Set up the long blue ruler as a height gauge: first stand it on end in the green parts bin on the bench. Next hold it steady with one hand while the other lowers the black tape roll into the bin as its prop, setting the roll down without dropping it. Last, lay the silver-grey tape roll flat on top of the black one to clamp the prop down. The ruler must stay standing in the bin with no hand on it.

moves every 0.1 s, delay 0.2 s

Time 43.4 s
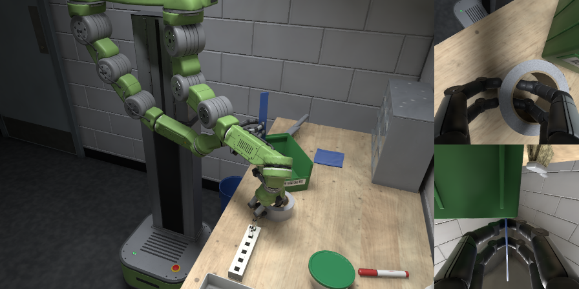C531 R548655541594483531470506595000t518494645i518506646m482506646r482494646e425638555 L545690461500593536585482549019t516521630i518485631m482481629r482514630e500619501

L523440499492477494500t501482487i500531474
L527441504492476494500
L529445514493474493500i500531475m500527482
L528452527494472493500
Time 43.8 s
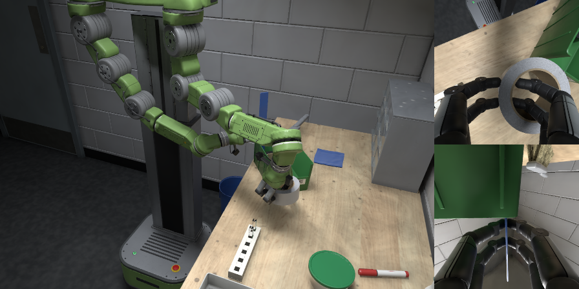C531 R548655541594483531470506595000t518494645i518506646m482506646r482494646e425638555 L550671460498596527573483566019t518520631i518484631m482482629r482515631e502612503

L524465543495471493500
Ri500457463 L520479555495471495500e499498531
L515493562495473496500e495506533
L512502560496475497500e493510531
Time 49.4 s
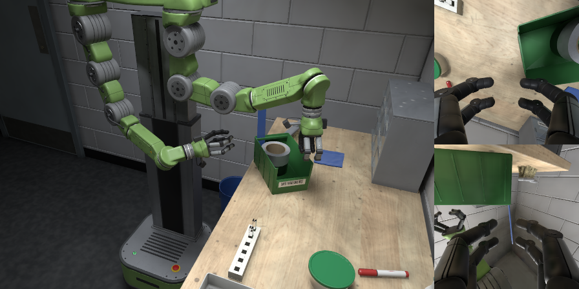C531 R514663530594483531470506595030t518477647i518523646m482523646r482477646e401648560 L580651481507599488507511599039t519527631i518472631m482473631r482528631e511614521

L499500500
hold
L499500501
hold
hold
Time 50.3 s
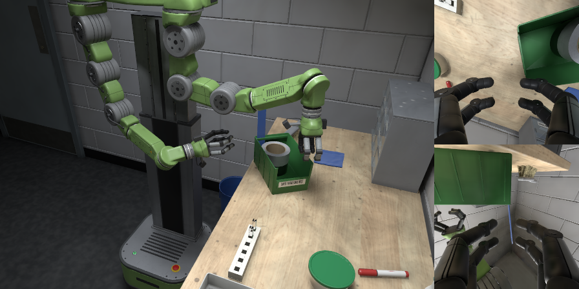C531 R514663530594483531470506595030t518477647i518523646m482523646r482477646e401648560 L580651481507599488507511599039t519527631i518472631m482473631r482528631e510615521

hold
hold
hold
hold
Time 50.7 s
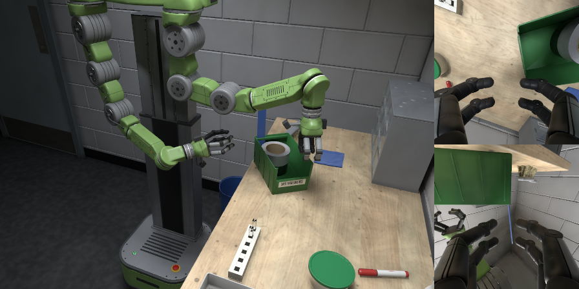C531 R514663530594483531470506595030t518477647i518523646m482523646r482477646e401648560 L580651481507599488507511599039t519527631i518472631m482473631r482528631e510615521

done
